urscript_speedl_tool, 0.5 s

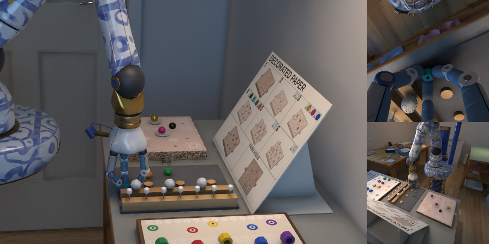R -99 669 1270, 0 100 0, 73 0 69, 15, tips 0 -16 146, 14 8 146, -13 7 147. Base. Camera 1474, 2 37 93, 100 -5 0

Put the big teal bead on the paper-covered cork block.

speedl(in_tool([0.001, 0.002, -0.018, 0.00, 0.00, 0.00]), a=5)
rq_move(254)
set_thumb([0.000, 0.000, 0.000])
set_index([0.002, 0.001, 0.000])
set_middle([0.000, 0.000, 0.000])
set_base([0.000, 0.000, 0.000])
